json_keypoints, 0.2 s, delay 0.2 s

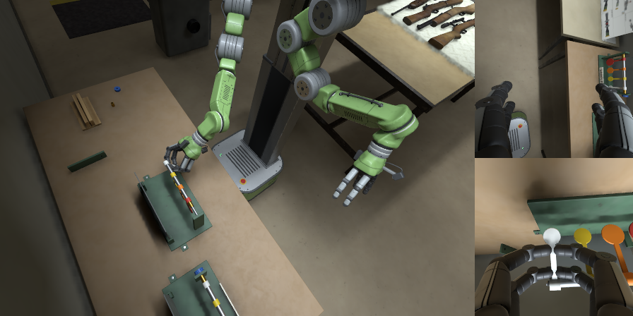R 600 96 90, 78 -6 -62, 11 99 3, 2, tips 19 -10 129, 18 8 129, -18 9 129, -18 -9 129. L 217 589 260, 43 27 -86, 90 -13 41, 126, tips 18 74 147, 18 -74 147, -18 -74 147, -18 74 147. Base. Camera 758 541 948, -40 -33 -86, -78 62 12
{"right": {"points": [505.9, 104.0, 164.3, 598.7, 85.3, 89.7, 601.0, 107.2, 90.4], "thumb": [18.7, -10.1, 129.1], "index": [18.4, 7.9, 129.2], "middle": [-18.4, 9.4, 129.3], "ring": [-18.4, -8.9, 129.3]}, "left": {"points": [165.6, 556.3, 363.5, 283.4, 579.5, 290.4, 151.6, 598.5, 230.2], "thumb": [18.4, 74.0, 146.6], "index": [18.4, -74.1, 146.5], "middle": [-18.4, -74.1, 146.5], "ring": [-18.4, 74.1, 146.5]}, "base": [0.0, 0.0, 0.000]}

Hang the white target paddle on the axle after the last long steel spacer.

{"right": {"points": [506.6, 114.1, 163.9, 599.1, 94.3, 89.2, 601.7, 118.3, 89.9], "thumb": [18.7, -11.2, 129.2], "index": [18.4, 8.9, 129.3], "middle": [-18.4, 10.4, 129.3], "ring": [-18.4, -10.6, 129.6]}, "left": {"points": [165.6, 556.4, 363.5, 283.3, 579.6, 290.3, 151.5, 598.6, 230.2]}}
